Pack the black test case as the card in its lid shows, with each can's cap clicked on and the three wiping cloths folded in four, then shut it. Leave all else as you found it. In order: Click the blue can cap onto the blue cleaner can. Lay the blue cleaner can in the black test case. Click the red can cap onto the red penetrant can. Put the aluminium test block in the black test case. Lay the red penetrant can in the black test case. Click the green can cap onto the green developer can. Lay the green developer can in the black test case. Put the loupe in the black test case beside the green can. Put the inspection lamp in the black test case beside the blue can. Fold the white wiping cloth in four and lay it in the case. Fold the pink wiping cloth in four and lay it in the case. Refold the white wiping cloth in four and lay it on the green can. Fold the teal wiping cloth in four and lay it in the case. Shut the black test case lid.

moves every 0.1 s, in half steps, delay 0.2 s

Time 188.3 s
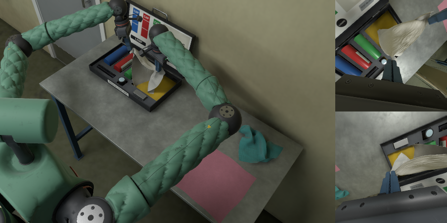C552 R499769521500600500432500574002e558719409 L462765551519596478486481403002e335748530

R509442486 L507452487515532508500e542472510
R508446485 L507452487515530508500e532458508
R508442485e494476500 L507450487515532508500e531444507
R508442485e493488507 L507450487515532508500e530440505
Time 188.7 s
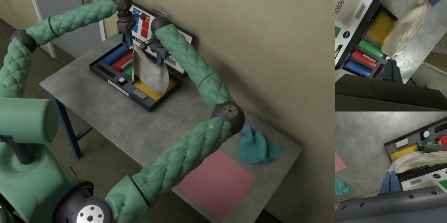C552 R501758519500600500432500574002e560714406 L464755549510598486465490407002e341741531

R509444486e494482503 L507452487515530508500e527440502
R509450486e493480501 L506456489514528506500e523442503
R507454487 L506462489511524506500e518446499
R505466490 L506468492508520503500e518458499
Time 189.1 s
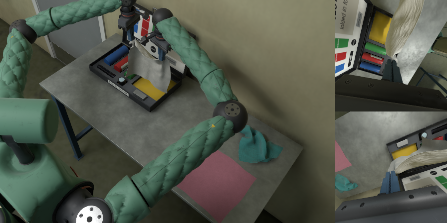C552 R502747517500600500432500574002e560708404 L465746547502600495445497416002e344727532

R504474493 L504476493506514503500e516470499
R503488494 L502488496
L500494497501502501500
L500496497
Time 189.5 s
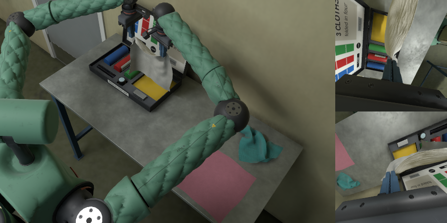C552 R503742515500600500432500574002e560705403 L466742547500600499437499422002e345720531

hold
R499496496
hold
L500496494
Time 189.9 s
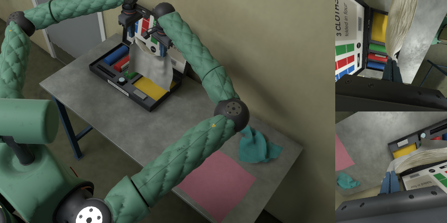C552 R503742516500600500432500574002e560705403 L466742547500600499437499422002e345719531

R500496494 L500496494
hold
hold
hold
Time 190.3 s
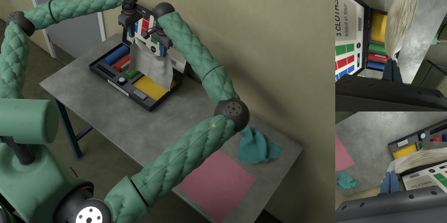C552 R503742515500600500432500574002e560705403 L466742547500600499437499422002e345719531

hold
hold
hold
hold
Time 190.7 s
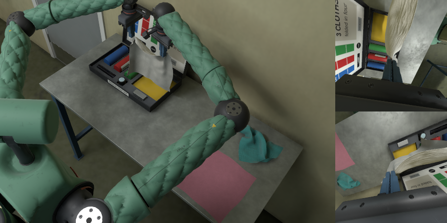C552 R503742515500600500432500574002e560705403 L466742547500600499437499422002e345719531

hold
hold
hold
hold
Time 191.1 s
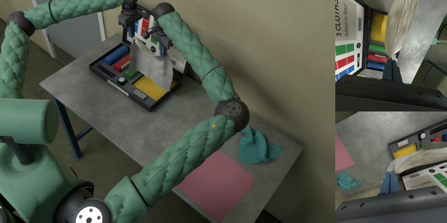C552 R503742515500600500432500574002e560705403 L466742547500600499437499422002e345719531

hold
hold
hold
hold
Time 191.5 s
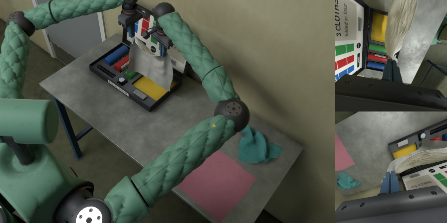C552 R503742515500600500432500574002e560705403 L466742547500600499437499422002e345719531

hold
hold
hold
hold
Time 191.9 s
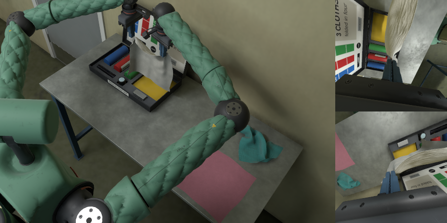C552 R503742515500600500432500574002e560705403 L466742547500600499437499422002e345719531

hold
hold
hold
hold
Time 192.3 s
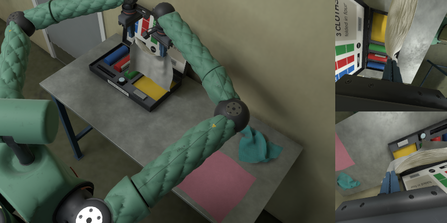C552 R503742515500600500432500574002e560705403 L466742547500600499437499422002e345719531

hold
hold
hold
hold
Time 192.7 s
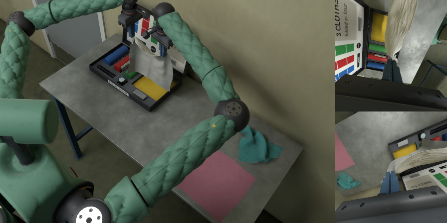C552 R503742515500600500432500574002e560705403 L466742547500600499437499422002e345719531

hold
R507496490 L507496490
R515496483 L517496484
R526498475 L529496475
R535498467 L535496470501500499500
